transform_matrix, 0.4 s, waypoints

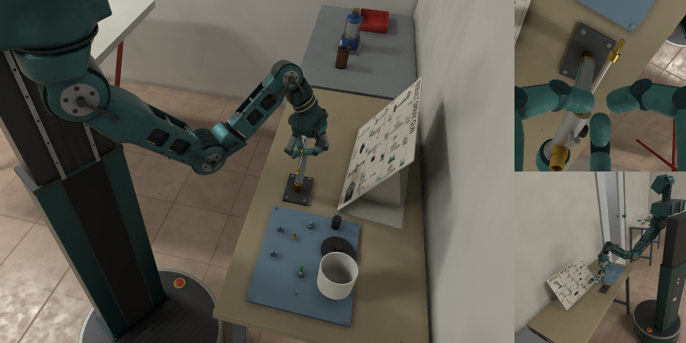R 243 472 1003, -7 1 -100, -88 -47 6, 14, tips 0 -15 137, 13 8 137, -14 8 137. Base. Camera 718 -205 1735, -49 52 -70, 71 70 2
matrix: 0.470 -0.880 -0.067 0.243 -0.882 -0.471 0.007 0.472 -0.037 0.055 -0.998 1.003; gripper: 0.014; thumb: 0.000 -0.015 0.137; index: 0.013 0.008 0.137; middle: -0.014 0.008 0.137
base: 0.000 0.000 0.000

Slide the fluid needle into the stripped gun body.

matrix: 0.411 -0.893 -0.180 0.258 -0.904 -0.426 0.048 0.413 -0.119 0.143 -0.982 1.006; gripper: 0.001; thumb: 0.000 -0.006 0.137; index: 0.005 0.003 0.137; middle: -0.006 0.003 0.137
